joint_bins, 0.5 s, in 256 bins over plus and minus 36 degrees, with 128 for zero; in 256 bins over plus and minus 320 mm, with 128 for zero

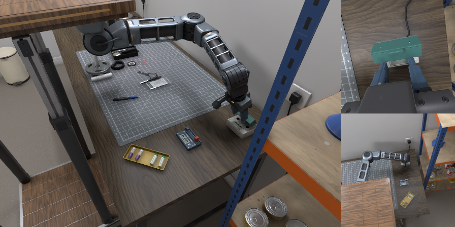R joints 8 91 96 96 110 89 74, 728 -450 104, 36 1 -93, 1 -100 0, 41. Torso joints 230. Camera 158 -899 717, 35 65 -67, 88 -48 0

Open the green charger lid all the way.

134 127 145 140 156 129 105 111 128
